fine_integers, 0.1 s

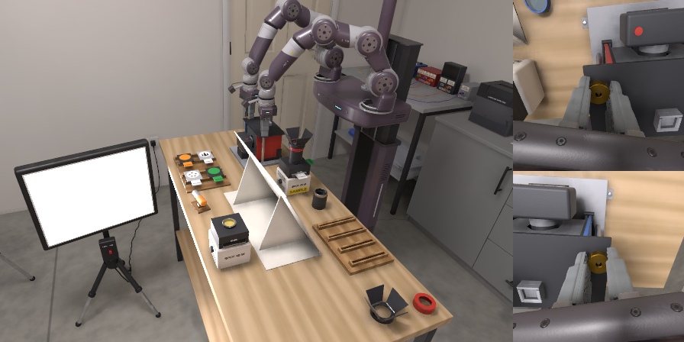R 453 -187 171, 0 -1 -100, 25 -97 1, 23. L 448 -9 166, 0 0 -100, -26 -97 0, 23. Base. Camera 995 1234 810, -33 -78 -53, -93 36 4
45253,-18685,17120,31080,3902,-12,2305,44843,-889,16631,-31141,4075,39,2304,0,0,0

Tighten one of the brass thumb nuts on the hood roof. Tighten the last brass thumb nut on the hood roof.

45043,-18699,17122,30943,4435,-97,3505,44862,-924,16642,-31202,3530,57,3504,9,11,0
